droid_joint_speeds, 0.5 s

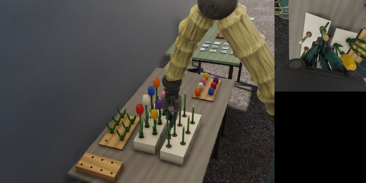R joints 148 1 -39 131 42 -29 44, 468 -492 190, 0 0 -100, 89 -45 0, 3. Torso joints 617. Base. Camera 619 574 1043, 1 -85 -53, -100 3 -5

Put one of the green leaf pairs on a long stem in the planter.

[-0.10, 0.17, 0.11, 0.00, 0.07, 0.22, -0.07, 1.00, 0.000, 0.000, 0.000, 0.000]
